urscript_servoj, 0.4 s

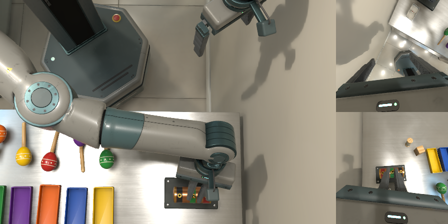R joints 84 -9 -95 39 -121 86 99, 825 -6 117, 34 -37 -87, -74 -67 0, 16. L joints -39 147 33 114 124 -58 49, 544 260 280, 0 0 -100, 0 -100 0, 128. Torso joints 781. Camera 717 -18 963, -14 10 -99, 57 82 0
servoj([1.4604, -0.1583, -1.6538, 0.6732, -2.1108, 1.5060, 1.7272]) # right
rq_move(224) # right
servoj([-0.6787, 2.5581, 0.5722, 1.9822, 2.1658, -1.0081, 0.8471]) # left
rq_move(0) # left
set_torso([0.781])

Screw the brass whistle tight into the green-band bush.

servoj([1.4756, 0.0205, -1.6729, 1.0206, -2.1316, 1.4018, 1.5623]) # right
servoj([-0.6787, 2.5569, 0.5715, 1.9823, 2.1653, -1.0080, 0.8464]) # left
